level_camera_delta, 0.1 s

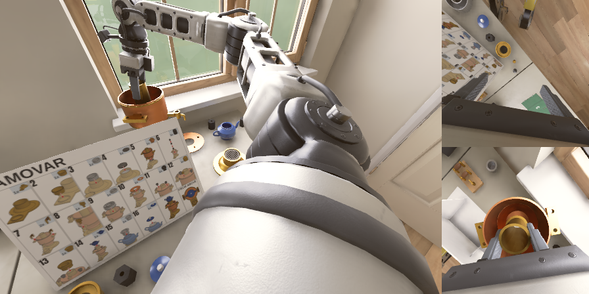R -265 234 509, -24 97 0, -4 -1 100, 48. L -361 206 -31, 0 100 0, -41 0 -91, 110. Base. Head -66 43. Camera 527, 0 69 73, 100 0 0

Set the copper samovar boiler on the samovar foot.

R547473510500516501490 L500500499500500500500 B500500500
